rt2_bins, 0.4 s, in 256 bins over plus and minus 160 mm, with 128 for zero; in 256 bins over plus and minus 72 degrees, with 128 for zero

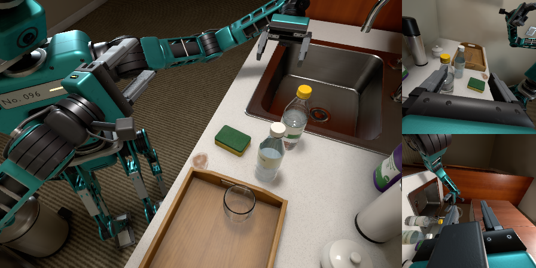R 243 244 365, -65 75 5, -18 -22 96, 54. L 175 595 231, 73 -63 -27, -66 -75 0, 94. Camera 631 242 616, -60 16 -78, 33 94 -6

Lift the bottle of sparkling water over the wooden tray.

0 129 145 119 88 145 109 109 145 156 79 125 125 151 0
